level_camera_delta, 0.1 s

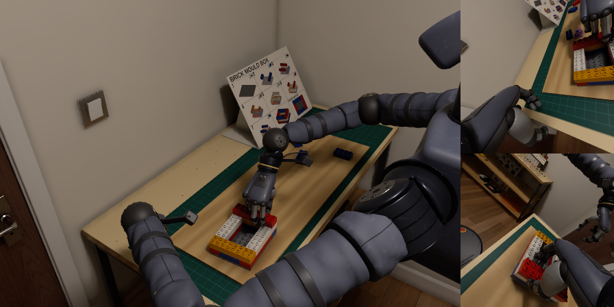R 63 782 855, 0 100 -1, -49 -1 -87, 25, tips 15 21 124, 23 62 124, 5 61 123, -10 43 56, -22 42 51. L -203 745 714, 0 100 0, 12 0 -99, 42, tips 15 -18 124, 23 -75 125, 7 -75 125, -10 -40 66, -21 -39 60. Camera 852, -2 55 84, 100 4 0

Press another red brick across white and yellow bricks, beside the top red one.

R502505503501500498485t501518495i499493498m500494498r500500500l500500500 L497502502500500500499t500500500i500500500m500499499r500500499l500500500
